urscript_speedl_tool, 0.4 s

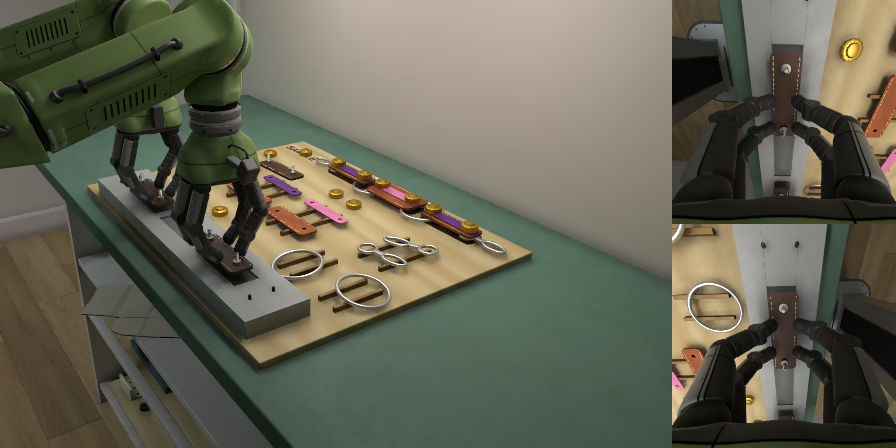R -135 377 725, 0 100 0, -81 0 -59, 16, tips 18 -14 146, 18 18 146, -18 18 146, -18 -17 146. L -268 377 908, 0 100 0, 81 0 59, 16, tips 18 15 146, 18 -17 147, -18 -17 147, -18 18 147. Base. Camera 442, 1 43 90, 100 -2 0

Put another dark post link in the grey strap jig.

speedl(in_tool([0.010, -0.003, 0.023, 0.00, 0.00, -0.02]), a=5) # right
rq_move(253) # right
set_thumb([0.000, 0.000, 0.000]) # right
set_index([0.000, 0.000, 0.000]) # right
set_middle([0.000, 0.000, 0.000]) # right
set_ring([0.000, 0.000, 0.000]) # right
speedl(in_tool([0.013, 0.002, 0.019, 0.00, 0.00, 0.00]), a=5) # left
rq_move(253) # left
set_thumb([0.000, 0.000, 0.000]) # left
set_index([0.000, 0.000, 0.000]) # left
set_middle([0.000, 0.000, 0.000]) # left
set_ring([0.000, 0.000, 0.000]) # left
set_base([0.000, 0.000, 0.000])
